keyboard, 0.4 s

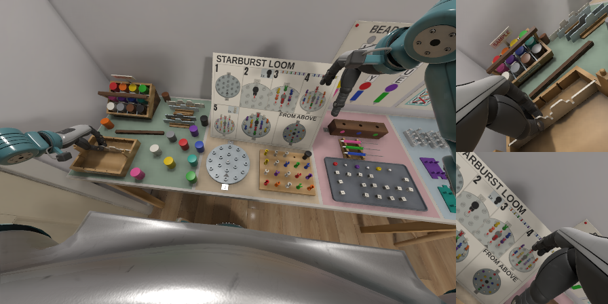R 268 271 327, 0 100 0, 11 0 99, 96, tips 15 -12 123, 21 106 124, 4 106 125. L -483 490 307, 5 100 8, -7 8 -99, 2, tips 15 -38 125, 21 -54 126, 4 -55 125. Base. Camera 532, 0 87 50, 100 0 0

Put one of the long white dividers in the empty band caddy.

L> f1 z10 thumb 0 4 0 index 0 -6 0 middle 0 -4 0
